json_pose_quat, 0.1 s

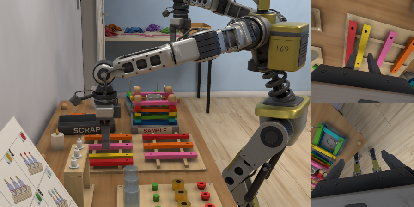R 402 -30 243, 0 0 -100, 0 -100 0, 110. L 272 695 61, 0 0 -100, 56 -83 0, 32. Base. Camera -416 1614 509, 48 -83 -28, -87 -50 1
{"right": {"position": [0.402, -0.030, 0.243], "rotation": [0.000, -1.000, 0.000, 0.000], "gripper": 0.110}, "left": {"position": [0.272, 0.695, 0.061], "rotation": [0.001, 0.957, 0.290, 0.001], "gripper": 0.032}, "base": [0.000, 0.000, 0.000]}

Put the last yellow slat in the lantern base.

{"left": {"position": [0.272, 0.697, 0.058], "rotation": [0.000, 0.957, 0.289, 0.001]}}
